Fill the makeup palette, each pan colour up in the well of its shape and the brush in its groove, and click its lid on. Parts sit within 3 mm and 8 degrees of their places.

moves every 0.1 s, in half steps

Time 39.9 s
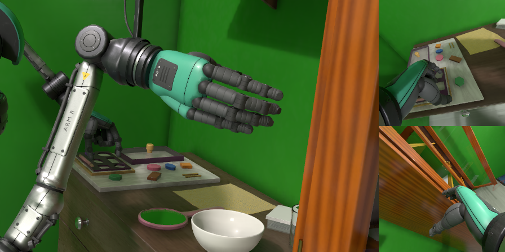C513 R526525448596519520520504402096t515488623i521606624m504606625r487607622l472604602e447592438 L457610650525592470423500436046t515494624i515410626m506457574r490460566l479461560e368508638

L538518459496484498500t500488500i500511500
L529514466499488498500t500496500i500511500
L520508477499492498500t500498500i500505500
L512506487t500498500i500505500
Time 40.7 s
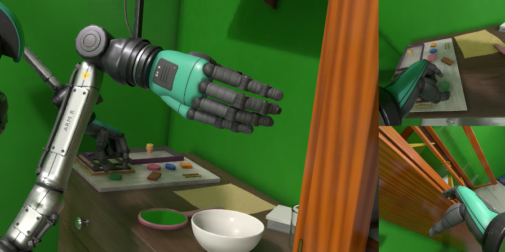C513 R527526448596519520520504402096t515488623i521606624m504606625r487607622l472604602e447592438 L465614642529591470430499429027t515483624i515425625m506457574r490460566l479461560e370515641

Lt500496500i500503500m500499500
Lt500501500i500498500m500500501l500500501
Lt500501500i500498500
Lr501500500
hold
Ll500500499
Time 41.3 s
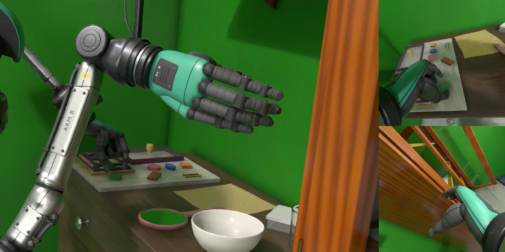C513 R527526448596519520520504402096t515488623i521606624m504606625r487607622l472604602e447592438 L465614642529591470430499429026t515482624i515425625m506457575r490460566l478461559e370515641

hold
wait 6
L499504498
L499512498500498500500
L500520500
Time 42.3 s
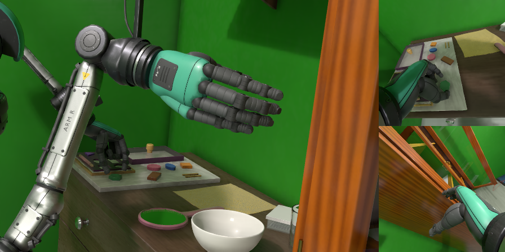C513 R527526448596519520520504402096t515488623i521606624m504606625r487607622l472604602e447592438 L465616642529591471430499428026t515482624i515425625m506457575r490460566l478461559e370516641

L499524498
L499518498
L500512500
hold
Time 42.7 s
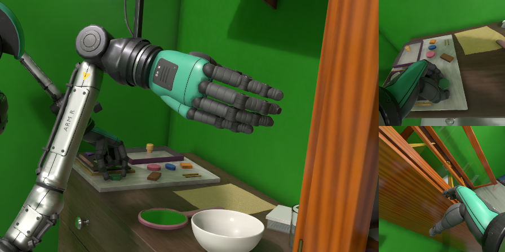C513 R527526448596519520520504402096t515488623i521606624m504606625r487607622l472604602e447592438 L465619642529591471430499428026t515482624i515425625m506457575r490460566l478461559e371519642

hold
Lt500497500i500502500
Lt500492500i500508500
Lt500488500i500512500
Lt500499500i500502500
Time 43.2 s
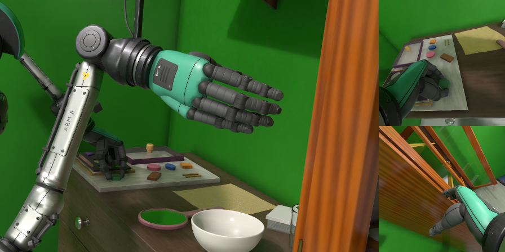C513 R527526448596519520520504402096t515488623i521606624m504606625r487607622l472604602e447592438 L465619642529591471430499428016t515474625i515431626m506457575r490460566l478461559e371519642

Lt500496499i500504499m500500498r500500498l501500499
Lm500500497r500500497l501500497
Lt501494499i501505499m500500497
Lt501496499m500500497r499500497l500500498
Lm500500497l500499498
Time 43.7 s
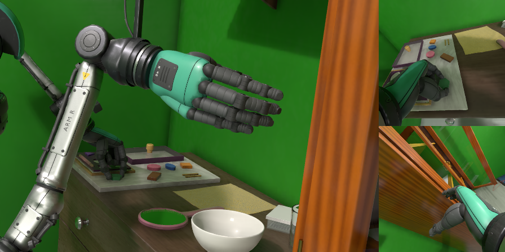C513 R527526448596519520520504402096t515488623i521606624m504606625r487607622l472604602e447592438 L465619642529591471430499428015t515474624i516432625m507457570r490460562l479461556e371519642

Lr500499498
Li500504499
hold
L499490498502498499500
L499478498502496499500
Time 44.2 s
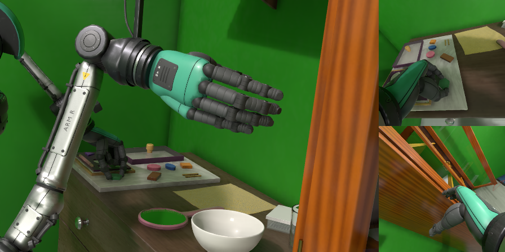C513 R527526448596519520520504402096t515488623i521606624m504606625r487607622l472604602e447592438 L465619642530591471431500428016t515474624i515432625m507457569r490459561l479460555e371519642

L498470501499486498500
L497468505495478497500
L493470517495470494500
L488474526496466493500
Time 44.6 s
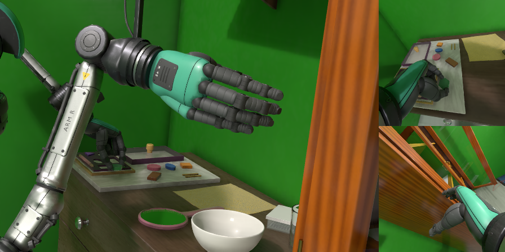C513 R527526448596519520520504402096t515488623i521606624m504606625r487607622l472604602e447592438 L464612644536590474442500418016t515474624i515432625m507457569r490459561l479460555e367516640

L485484534496464493500e486496493
L485492537496464493500
L483498539498464494500
L486500539498464494500
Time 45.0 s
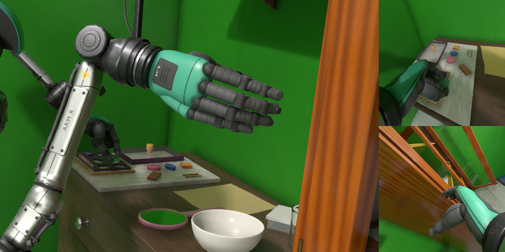C513 R526525448596519520520504402096t515488623i521606624m504606625r487607622l472604602e446592438 L462610651546587482463500407016t515474624i515432625m507457569r490459561l479460555e364516639

L486504539499464493500
L486504536499466493500
L488506529500472494500
L492508521499478496500
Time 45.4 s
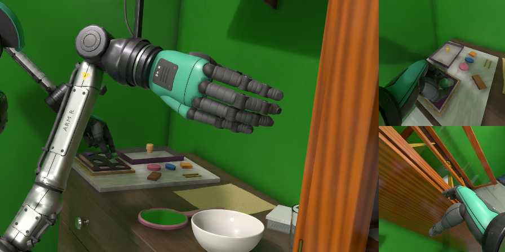C513 R527526448596519520520504402096t515488623i521606624m504606625r487607622l472604602e446592438 L459611660554584495490500400016t515474624i515432625m507457569r490459561l479460555e364519640

L495508512500486497500
L498506507502490499500
hold
hold
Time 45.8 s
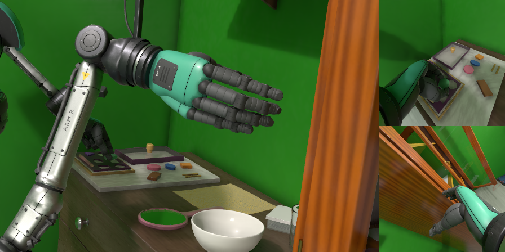C513 R527526448596519520520504402096t515488623i521606624m504606625r487607622l472604602e446592438 L458612662556583499499500400016t515474624i515432625m507457569r490459561l479460555e366520640

hold
Lt499496500m500499499
hold
hold
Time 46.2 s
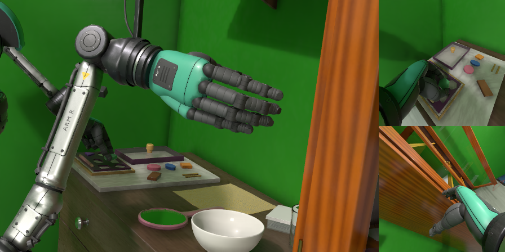C513 R527526448596519520520504402096t515488623i521606624m504606625r487607622l472604602e446592438 L458612662555583499499500400016t515475624i515432625m507456568r490459561l479460555e366520640

hold
L506500500
L514502501499502498500
L526506499
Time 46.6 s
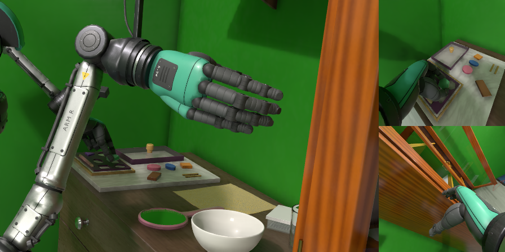C513 R527525448596519520520504402096t515488623i521606624m504606625r487607622l472604602e446592438 L460613662556583498498499400016t514475625i515432625m507456568r490459561l479460555e366521641

L533510498500502500500
L527512500
L516514500
L504514499
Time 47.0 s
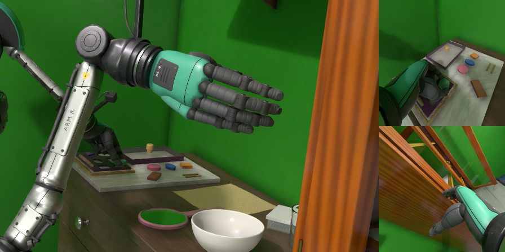C513 R527526448596519520520504402096t515488623i521606624m504606625r487607622l472604602e446592438 L465616662556583498497499400016t514475625i515432625m507456568r490459561l479460555e371524643

L500510500t501496499
L497504500
L494504500
L498502501501500507500
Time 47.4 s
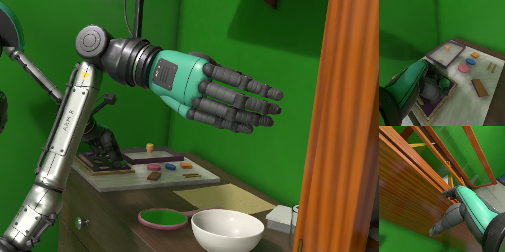C513 R527526448596519520520504402096t515488623i521606624m504606625r487607622l472604602e446592438 L465616662555583498497500400016t516474624i515432625m507456568r490459561l479460555e371525643

L501500502501500513500i500503500
Lt499499500i500501500
L502502499t499500500i500499500
Lt500501500i500498500
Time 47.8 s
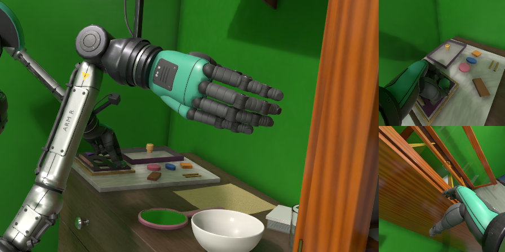C513 R527526448596519520520504402096t515488623i521606624m504606625r487607622l472604602e446592438 L465616662551586498497500400017t516475624i515431625m507456568r490459561l479460555e372525644

Lt500502500i500498500
Lt500503500i500498500
Li500497500
Lt499503500
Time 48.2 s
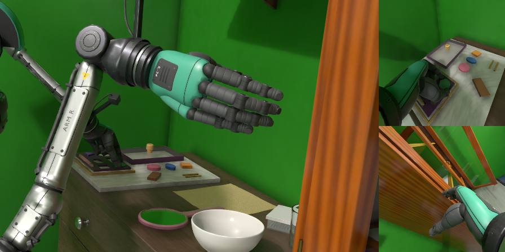C513 R527526448596519520520504402096t515488623i521606624m504606625r487607622l472604602e446592438 L465616662551586498497500400019t517476624i516430625m507456568r490459561l479460555e372525644

hold
Li500498500
Lt499502500
Li499498500
hold
Lt498502500
Lt499501500
L500500500t500499500
L503492503
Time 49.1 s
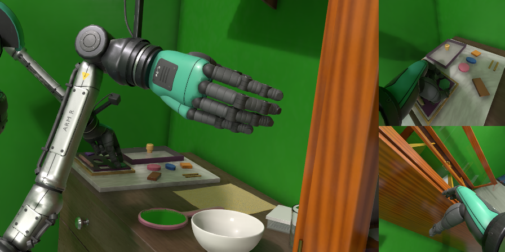C513 R527526448596519520520504402096t515488623i521606624m504606625r487607622l472604602e446592438 L465616662551586498497500400022t515479624i515427625m507456568r490459561l479460555e372525644

L511484506
L534482515499494498500t500501500i500501500m500500502r500500502l500500501
L559488525499488498500t500503500i500499500m500501504l500500502
L580494536500486497500m500501505
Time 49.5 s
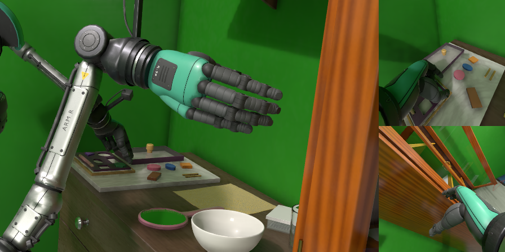C513 R526525448596519520520504402096t515488623i521606624m504606625r487607622l472604602e446592438 L474613666552585501502499400023t515480624i515426625m507457571r490459563l479460556e376528645

L591500540502484499500r500500502l500500502
L595502542502482499500
L594500543502482496500m500500501r499500502l500500502
L589500541502482496500
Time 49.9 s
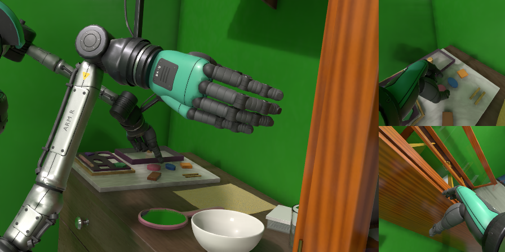C513 R527526448596519520520504402096t515488623i521606624m504606625r487607622l472604602e446592438 L495614676553584507515499401025t515481624i515426625m507457574r490459565l478460559e393538647

L587500538500482497500r500501501l500501501
L574500533502486499500r500501501
L558502526502488499500
L540500518503492497500
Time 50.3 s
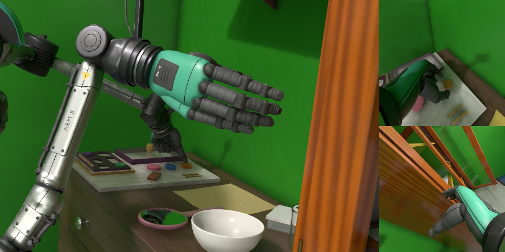C513 R527526448596519520520504402096t515488623i521606624m504606625r487607622l472604602e446592438 L510614682553584512525499403025t515481624i515426625m507457574r490460566l478461559e409546645

L522498510
L508498506502498499500
hold
hold
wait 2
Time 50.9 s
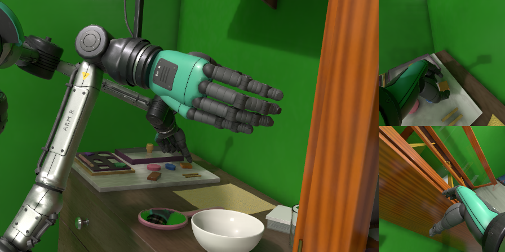C513 R527526448596519520520504402096t515488623i521606624m504606625r487607622l472604602e446592438 L512614683553583514526499403025t515481624i515426625m507457574r490460566l478461559e412548644

hold
L498500501
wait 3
L498510501
L498522501
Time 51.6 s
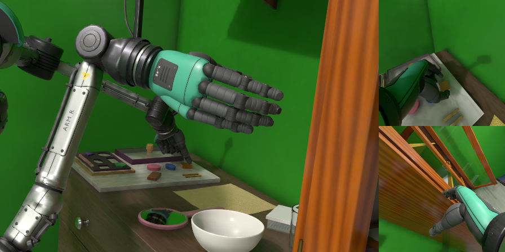C513 R527526448596519520520504402096t515488623i521606624m504606625r487607622l472604602e446592438 L511616684553584514526499403025t515481624i515426625m507457574r490460566l478461559e412548644

L500526500e509502498
L499520498
L500510500
hold
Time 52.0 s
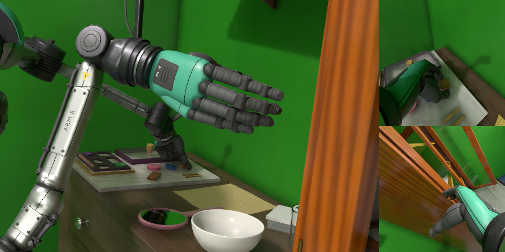C513 R527526448596519520520504402096t515488623i521606624m504606625r487607622l472604602e447592438 L511619684553583514526499403025t515481624i515426625m507457574r490460566l478461559e413549643

hold
Lt500498500i501502500
Lt500492500i501507500
Lt500489500i500511500
Lt500492500i500508500
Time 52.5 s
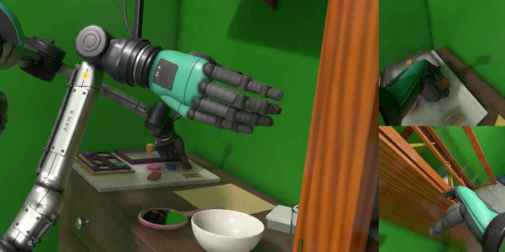C513 R527526448596519520520504402096t515488623i521606624m504606625r487607622l472604602e447592438 L511619684553583514526499403016t516475624i515432625m507457574r490460566l478461559e414549643

Lt500497499i500502499m500500499r500500499
Lt500498499m500500497r500500497l501500498
Lt500495499i501505499
Lm500500497r500500497l501499497
